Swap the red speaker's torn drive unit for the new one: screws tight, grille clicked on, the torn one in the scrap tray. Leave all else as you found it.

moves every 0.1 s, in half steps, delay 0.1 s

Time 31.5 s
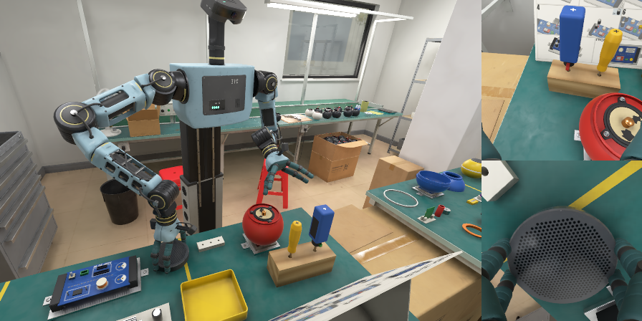C527 R452651384500600501481501402099t520443631i519559631m481559632r481443632e391554403 L551605419543553427414500449112t519591616i519412617m481409616r481590616e543602530

Ri503440492m503440492r503557493 L596470524520482512500e530492467
Ri503440492m503440492r503557493 L562482516514488508500
Ri503440492m503440492r503557493
Rt498539499i503440493m503441493r503556494
Ri503440493m503441493r503556494
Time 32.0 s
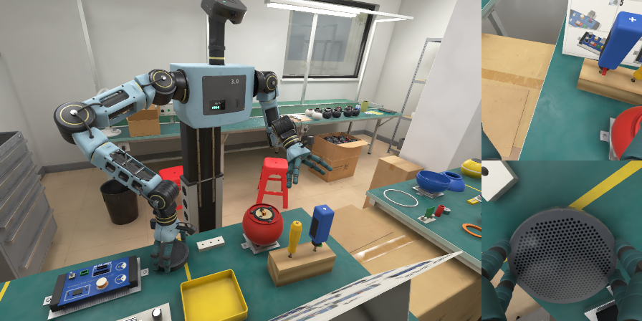C527 R452651384500600501481501402099t520443631i519559631m481559632r481443632e391554403 L567601423545565438419500441112t519591616i519412617m481409616r481590616e549601525

Ri503440493m503441493r504556494
Ri503440492m503440492r504557493
Ri504440492m504440492r504557493 Lt500496502i500501501m500503502r500497502
Ri504440492m504440492r504557493 Lt500489508i500509507m500511508r500489508
Ri504440492m504440492r504557493 Lt500481512i500517511m500519512r500481512
Ri504440492m504440492r504557493 Lt500480513i500521513m500521513r500479513
Ri504440492m504440492r504557493 Lt500485508i500516509m500516509r500484509
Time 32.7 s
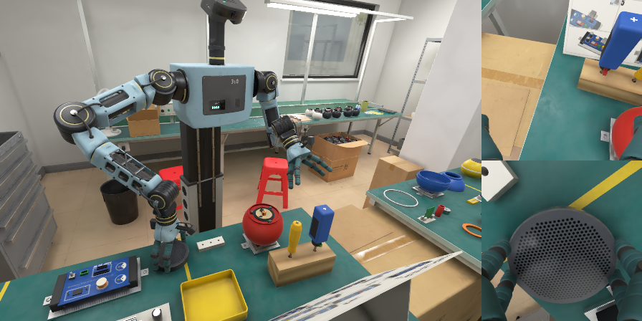C527 R452651384500600501481501402099t520443631i519559631m481559632r481443632e391554403 L567601423545565438419500441112t519581623i519418622m481417622r481582622e549601524

Ri504440492m504440492r504556493 Lm500510505
Ri504440492m504440492r504556493
Ri504440492m504440492r504556493
Rt498530501i503453499m503454499r503543499 L499496498t500494500i500507500m500507500r500493500
Rt499510502i501484503m501484503r501515503 L499484473509506504500t500487500i500513500m500512500r500487500
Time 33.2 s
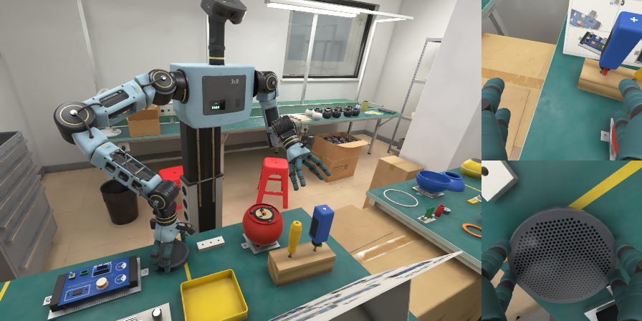C527 R452651384500600501481501402099t520443631i519559631m481559632r481443632e391554403 L567601423545565438419500441112t519566631i519434631m481434631r481566631e549601524

Rt500499500i500501500m500501500r500499500 L495468441518512513500t500488500m500512500r500488500
Rt500497500i500503500m500503500r500497500 L490456400529520518500t500488500i500511500m500511500r500488500
Rt500495500i500504500m500504500r500495500 L484456374538526522500t500489500i500511500m500511500r500488500
Rt499486497i500512496m500513496r500486496 L482466357540528523500t500497501i500504501m500505501r500495501
R501496502t499485496i500512496m500513495r500485494 L478484359542530522500t500488500i500519500m500519500r500481500
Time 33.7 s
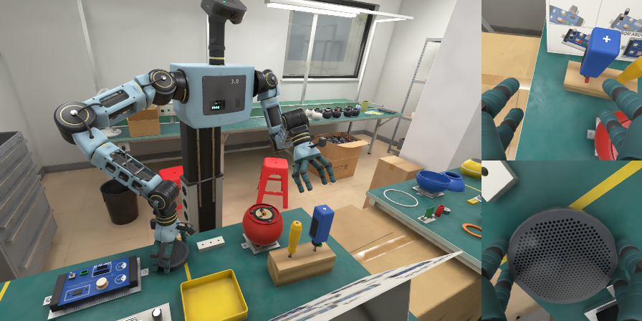C527 R452651384500600501481501402109t520438631i519563631m481563631r481437632e391554403 L565595405531579448413501451081t519548631i519450631m481450631r481549631e550596501

R499478503t499492497i500507497m500507497r500492496 L481514392536526519500t500497500i500503500m500504500r500497500
R500454504t499499499i500502499m500501499r500498499 L488536433529522516500i500502499m500502499
R501434506 L493534472518514511500r500504499
R501426506 L499520494i500498499
R500430504r500501500
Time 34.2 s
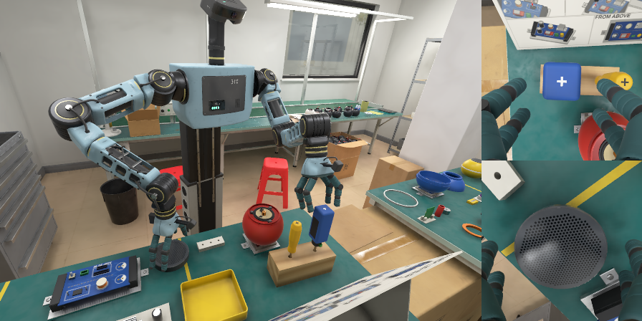C527 R452644384500600500481500402112t519428628i519572628m481572628r481428628e389550404 L562599386513593465406500466072t519544631i519456631m481456631r481544631e549579476

R501438502r500501500
R501458502
R501480502500500500500
hold
hold
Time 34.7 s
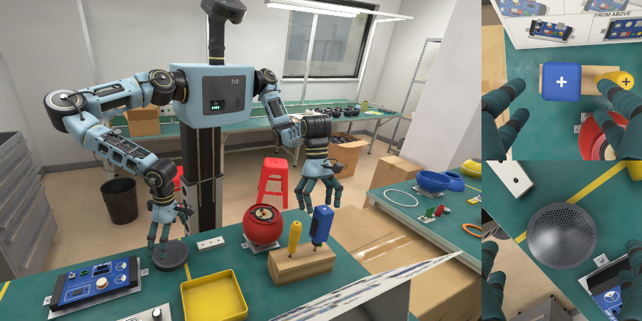C527 R452634384500600500481500402112t518429628i519572628m481571628r481429628e386545405 L562600386512593465406500466072t519544631i519455631m481455631r481544631e549579476

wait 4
L502498503
hold
hold
hold
Rt500502501i500498501m500498501r500501501
Rt500503502i500496502m500497502r500503502
Rt500505503i500495503m500495503r500505503
hold
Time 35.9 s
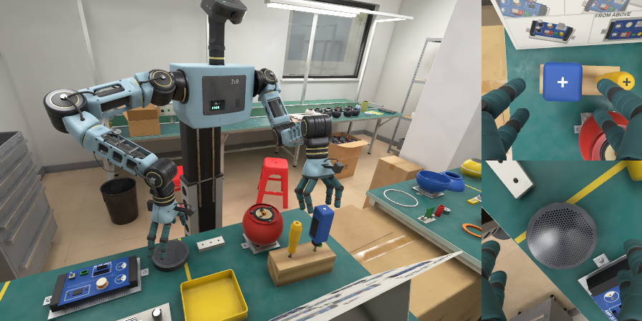C527 R452634384500600500481500402112t518431629i519570629m481570629r481430629e386545405 L562600386512593465406500466072t519544631i519455631m481455631r481544631e549579476

hold
hold
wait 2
L503516496t500496500i500505500m500505500r500495500
L504532491500502500500
L506546485t500496500i500505500m500505500r500495500
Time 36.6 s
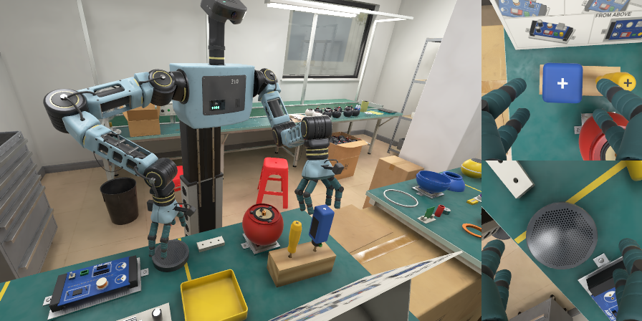C527 R452634384500600500481500402112t518434631i519567631m481566631r481434631e386545405 L562601385512593465406500466069t519542631i519457631m481457631r481542631e549579476

L507548484t500494500i500511500m500510500r500489500
L507548484499502498500t500499500i500502500m500501500r500498500
L507542487m500501500
L505528493t500501500m500498500r500504500
hold
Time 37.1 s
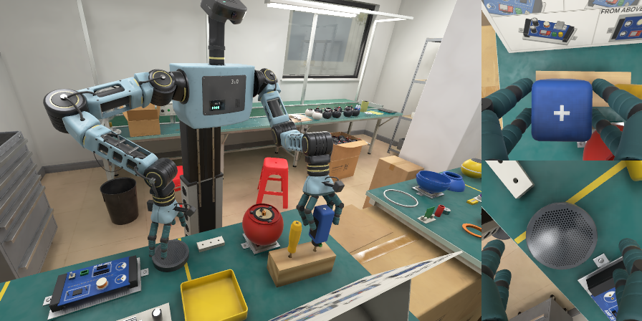C527 R452634384500600500481500402112t518434631i519567631m481566631r481434631e386545405 L563611381512593465405500467059t519539631i519463631m481463631r481537631e548578475

Lm500499500
L500500504
hold
Lt500495500i500505500m500505500r500495500
L500498504500502500500
Li500505500r500495500
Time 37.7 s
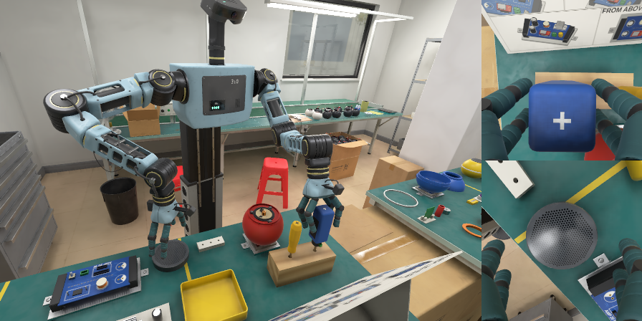C527 R452634384500600500481500402112t518434631i519567631m481566631r481434631e386545405 L564613381513593465405501468057t519536631i519463631m481463631r481537631e548578475

Lt500495500i500505500m500505500r500495500
Lt500495500i500505500m500505500r500495500
Lt500495500i500505500m500505500r500495500
Lt500495500i500505500m500505500r500495500
Lt500494500i500505500m500505500r500495500
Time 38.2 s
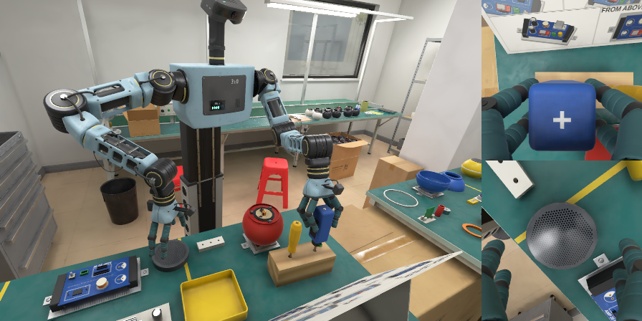C527 R452634384500600500481500402112t518434631i519567631m481566631r481434631e386545405 L564613381512593465405501468043t519529631i519470631m481470631r481530631e548578475

Lt500494500i500505500m500505500r500495500
Lt500499500i500499500m500501500r500495500
Lt500492497i500511497m500512497r500489497
Lt500479492i500532488m500532487r500470488
Lt500467484i500548473m500547473r500455474
Lt500466483i500550469m500550468r500452470
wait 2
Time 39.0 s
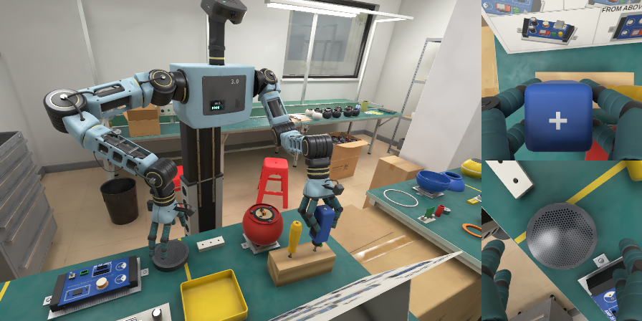C527 R452634384500600500481500402112t518434631i519567631m481566631r481434631e386545405 L564613381512593465405501468035t519524630i519473631m481474631r481525631e548578475

hold
hold
L499496503
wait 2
R525484511496504489500 L499470503e510488494
R555468520493508474500 L499442503
R588452531489512460500 L500418504498500501500
R608440538486516451500 L499404507498502501500
R622434542484518443500 L493400513498512501500
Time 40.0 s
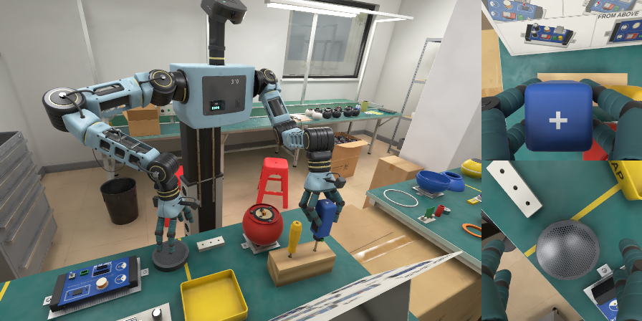C527 R460630386512599497477499403112t518434631i519567631m481566631r481434631e385544406 L564606381512593465405501468035t519524630i519473631m481474631r481525631e550576474

R627432543483520441500 L486400519500524500500
R628432545480520440500 L476414532500542500500
R629432547477520439500 L470428540500558500500
R632432548476518440500e540552478 L465440547501568502500
R632432548476518440500 L462444551501574502500
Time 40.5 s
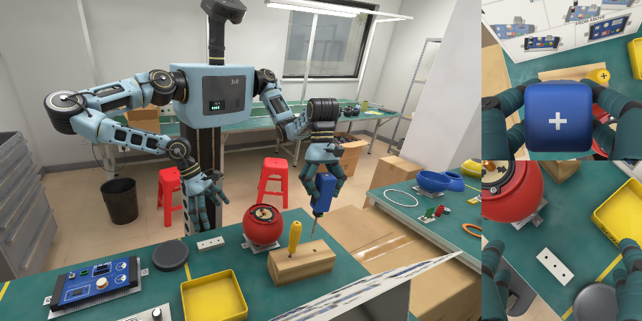C527 R487616394549585479463499407112t518434631i519566631m481566631r481434631e387547405 L560586385505593463401501489035t519524630i519473631m481474631r481525631e553573473

R634432547472518442500 L462444551501574502500e526490506
R634432547469518441500 L461444549500574500500e541480507
R634432547468520442500e603644520 L465448547500570500500e551468508
R628434545469520444500e606658558 L467452544501564502500e551462508
R609442540474518453500e593646581 L479466532501544502500e535470506
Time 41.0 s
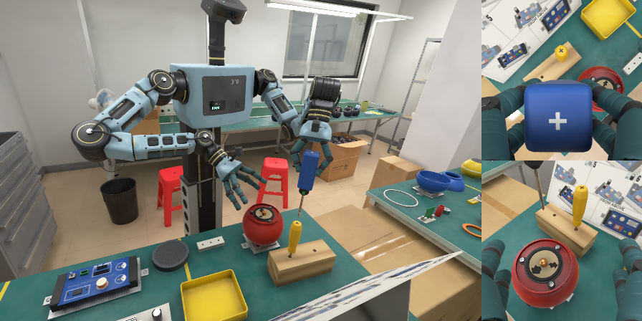C527 R516601403574552457451499413112t518434631i519566631m481566631r481434631e404568402 L551575395485593465409501542035t519524630i519473631m481474631r481525631e559571475

R581456530478516464500e573614585 Le519482501
R547472519485510477500e546568561
Re521532534 L497496504
R505496504
hold
